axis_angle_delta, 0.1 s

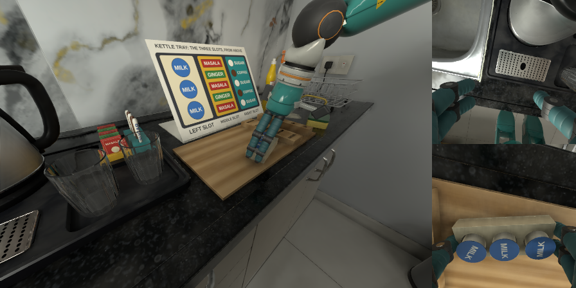R 357 -351 30, 19 6 -98, -29 96 0, 104, tips 0 -60 147, 12 61 147, -12 61 148. L 410 207 219, 1 -1 -100, 19 -98 1, 70, tips 0 44 146, 12 -42 147, -12 -42 147. Base. Head -38 30. Camera 179 -56 213, 68 -53 -50, -62 -79 0

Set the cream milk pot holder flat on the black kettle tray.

right position: 0.2 0.5 1.4; rotation: 0.00 0.00 1.00 1.0; gripper: 8.9; thumb: 0.0 2.6 0.0; index: 0.0 -2.1 0.1; middle: 0.0 -2.0 0.1
left position: 0.0 0.0 0.0; gripper: 7.0; thumb: 0.0 0.0 0.0; index: 0.0 0.0 0.0; middle: 0.0 0.0 0.0
base: 0.0 0.0 0.0
head: 0.1 0.0
